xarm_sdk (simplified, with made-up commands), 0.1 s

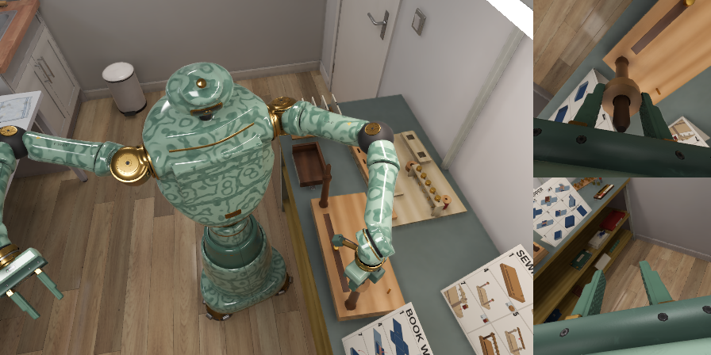R 363 -495 393, 77 36 -53, 42 -91 0, 46. L 562 228 237, 1 -1 -100, -28 96 -1, 46. Base. Camera 821 -115 1173, -58 21 -79, 40 92 -4
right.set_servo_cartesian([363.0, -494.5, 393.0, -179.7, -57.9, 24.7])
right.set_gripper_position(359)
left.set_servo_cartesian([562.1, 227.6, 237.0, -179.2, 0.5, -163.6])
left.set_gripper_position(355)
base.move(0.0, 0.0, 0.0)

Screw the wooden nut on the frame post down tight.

right.set_servo_cartesian([363.5, -494.7, 392.6, -179.7, -57.9, 24.6])
left.set_servo_cartesian([563.4, 226.0, 235.7, -177.9, 1.2, -164.6])
left.set_gripper_position(280)
base.move(-0.1, 0.0, 0.0)
